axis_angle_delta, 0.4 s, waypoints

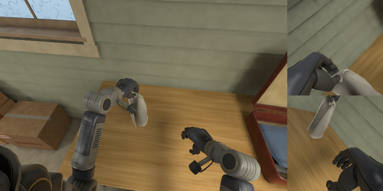R 358 -145 1000, 12 6 -99, 89 44 13, 45, tips 15 17 124, 21 77 125, 4 77 125, -12 78 122, -28 79 109. L 526 120 1096, 40 -14 -90, -86 29 -43, 1, tips 17 -43 122, 20 -59 126, 4 -58 125, -13 -53 122, -27 -54 109. Base. Head 9 49. Camera 109 12 1574, 65 10 -75, 15 -99 0

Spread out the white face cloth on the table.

right position: 0.0 0.0 0.0; gripper: 4.5; thumb: 0.0 0.1 0.0; index: 0.0 0.0 0.0; middle: 0.0 0.0 0.0; ring: 0.0 -0.1 0.0; little: 0.0 -0.1 0.0
left position: -2.8 -1.4 3.5; rotation: -0.30 -0.74 -0.60 4.7; gripper: 0.0; thumb: 0.2 -2.2 -1.1; index: -0.1 1.8 -0.7; middle: 0.0 0.8 -0.3; ring: 0.0 -0.1 0.0; little: 0.0 -0.1 0.0
base: 0.0 0.0 0.0
head: 0.0 0.2
